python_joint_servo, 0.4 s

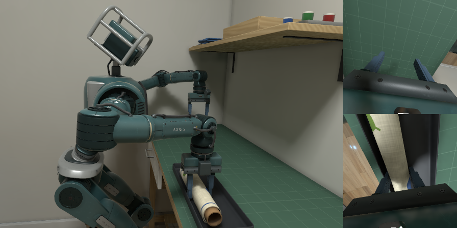R joints 78 101 -82 128 89 -85 -62, 288 -417 26, 1 0 -100, 100 -1 1, 49. L joints 107 43 -93 102 104 -95 -31, 453 176 144, 1 -2 -100, -100 1 -1, 80. Torso joints 252. Base. Camera 68 -1066 396, 18 96 -19, 98 -18 4
right.servo_j([1.358, 1.765, -1.433, 2.240, 1.555, -1.478, -1.083])
right.gripper.move(0.049)
left.servo_j([1.866, 0.748, -1.622, 1.773, 1.810, -1.653, -0.545])
left.gripper.move(0.080)
torso.move(0.252)
base.move(0.000, 0.000, 0.000)

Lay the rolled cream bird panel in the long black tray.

right.servo_j([1.361, 1.748, -1.417, 2.225, 1.564, -1.499, -1.081])
right.gripper.move(0.056)
